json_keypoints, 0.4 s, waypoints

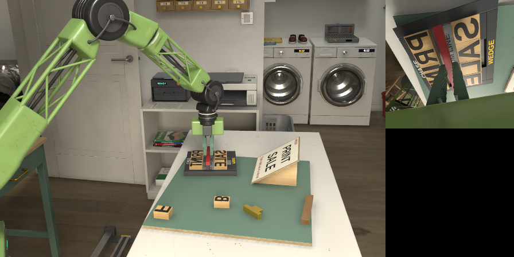R 887 214 46, 0 0 -100, 89 -46 0, 13. Base. Camera 284 -1084 651, 37 87 -33, 92 -40 -3
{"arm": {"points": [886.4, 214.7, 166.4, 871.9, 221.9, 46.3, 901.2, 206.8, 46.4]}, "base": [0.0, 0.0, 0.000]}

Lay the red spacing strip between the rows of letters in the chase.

{"arm": {"points": [886.8, 213.3, 155.5, 874.0, 219.6, 35.4, 899.8, 206.3, 35.5]}}
